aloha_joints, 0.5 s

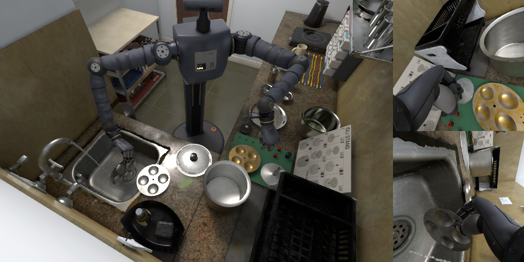R joints 45 90 -101 87 43 30 -18, 407 -542 10, 60 -24 -77, 49 86 11, 0, tips 17 42 123, 21 55 125, 4 51 125, -12 48 121, -27 53 108. L joints 92 38 -99 98 55 -69 74, 621 150 204, 0 0 -100, -100 -9 0, 0, tips 21 -44 80, 17 -47 124, 6 -44 75, -10 -40 66, -22 -39 60. Torso joints 770. Base. Camera 1012 -303 1028, -56 16 -81, 26 96 1
[1.611, 0.658, -1.721, 1.707, 0.958, -1.208, 1.290, 0.00, 0.021, -0.044, 0.080, 0.017, -0.047, 0.124, 0.006, -0.044, 0.075, -0.010, -0.040, 0.066, -0.022, -0.039, 0.060, 0.779, 1.578, -1.768, 1.527, 0.748, 0.529, -0.319, 0.00, 0.017, 0.042, 0.123, 0.021, 0.055, 0.125, 0.004, 0.051, 0.125, -0.012, 0.048, 0.121, -0.027, 0.053, 0.108, 0.770, 0.000, 0.000, 0.000]

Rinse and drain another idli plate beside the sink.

[1.610, 0.660, -1.721, 1.708, 0.958, -1.207, 1.290, 0.00, 0.021, -0.044, 0.080, 0.017, -0.047, 0.125, 0.006, -0.044, 0.074, -0.010, -0.040, 0.066, -0.022, -0.039, 0.060, 0.794, 1.639, -1.725, 1.640, 0.576, 0.391, -0.299, 0.00, 0.019, 0.080, 0.099, 0.019, 0.030, 0.112, 0.005, 0.040, 0.119, -0.011, 0.044, 0.119, -0.027, 0.054, 0.109, 0.770, 0.000, 0.000, 0.000]
